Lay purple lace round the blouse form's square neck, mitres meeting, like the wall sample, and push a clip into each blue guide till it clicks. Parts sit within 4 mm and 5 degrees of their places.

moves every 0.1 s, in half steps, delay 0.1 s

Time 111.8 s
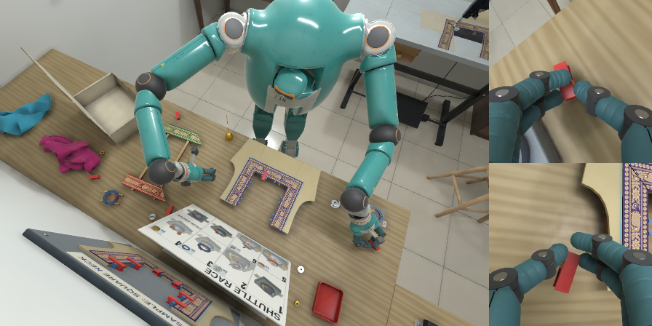C566 R474692326541585532586475456005t500489645i512508645m488514647e432639380 L614703264549574454414530459005t500512645i512492645m488486647e631670350

R561478458499556498500
R565490457499556498500
R567496456499556498500t500504499m500494498
R567504456499556498500t500503499
R564512456498556501500t500504498i500499500
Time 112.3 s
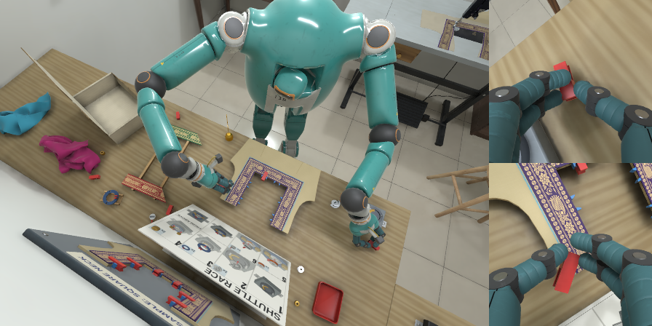C566 R492688314552585506553473419005t500489645i512508645m488514647e432638379 L614703264549574454414530459005t500512645i512492645m488486647e631670350

R562522460498558501500t500505498m500493498
R559530462497558499500t500506498i500498500
R554542465499554498500i500498499m500492497e514514485
R547548470500550500500t500507497i500497499m500491497
R536540478498538501500
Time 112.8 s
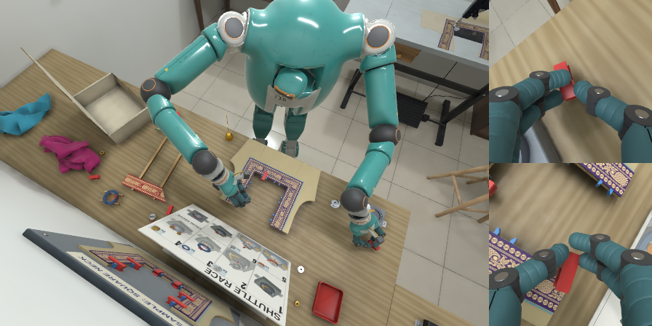C566 R508696303547585479506473404003t500490645i512506645m488514647e435641376 L614703264549574454414530459005t500512645i512492645m488486647e631670350

R523526487497526499500m500490496
R509514496499514498500t500503499i500501501m500492497
Rt500501500i500503502m500493498
R499500498i500503501
Rm500494498
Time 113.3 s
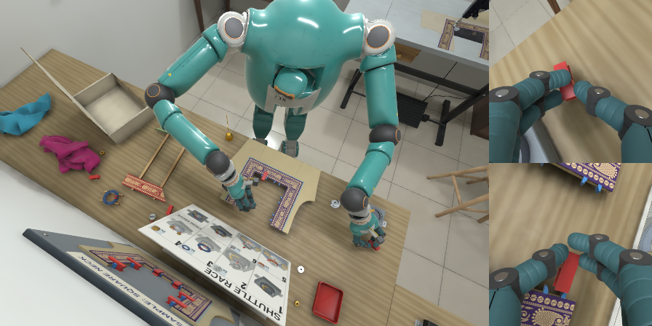C566 R512701300543585470490472405004t500489646i512506645m488514647e438644374 L614703264549574454414530459005t500512645i512492645m488486647e631670350

R500502500m500495498
R500512500501500502500
R498522501504498502500
R493522505
R488514508
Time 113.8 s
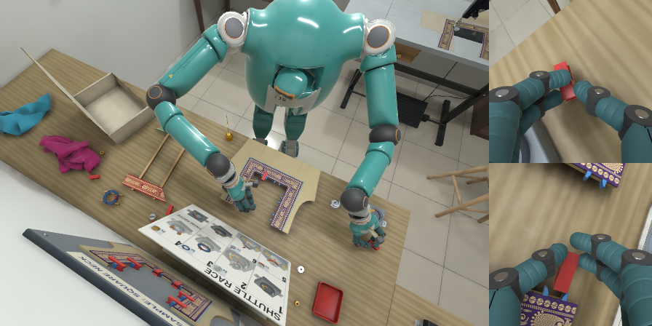C566 R512704300543586472491473404005t500489646i512508645m488514647e439645373 L614703264549574454414530459005t500512645i512492645m488486647e631670350

R484506509
R484502509
R484500509
R484500509
R486502507
